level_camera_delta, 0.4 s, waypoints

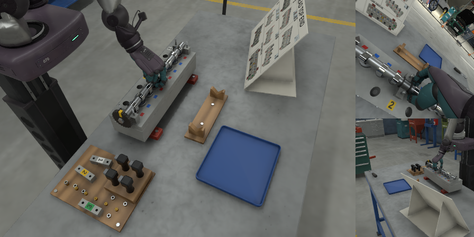R -111 583 663, -12 99 4, 89 12 -43, 21, tips 16 26 125, 25 60 125, 8 63 125, -10 43 56, -22 42 51. Base. Camera 1568, -4 76 65, 100 5 0

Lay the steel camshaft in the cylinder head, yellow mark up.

R499504499500500500487t500499500i501500500m500500500r500500500l501500500 B500500500
